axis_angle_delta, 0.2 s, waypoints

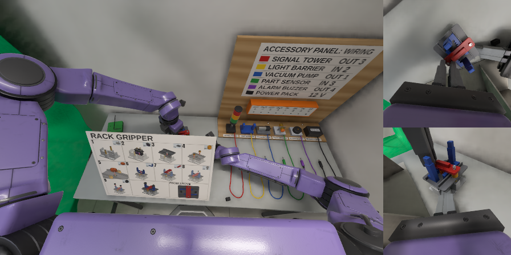R 453 15 871, 47 77 -42, 85 -52 0, 0. L 469 94 925, 0 0 -100, -64 -77 0, 11. Base. Head 1 58. Camera 118 2 1538, 54 1 -84, 3 -100 0

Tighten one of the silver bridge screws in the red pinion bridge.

right position: 0.0 -0.1 -0.4; rotation: -0.82 0.57 -0.05 0.6; gripper: 0.0
left position: 0.0 -0.1 0.0; rotation: 0.00 0.00 1.00 4.9; gripper: 0.0
base: 0.0 0.0 0.0
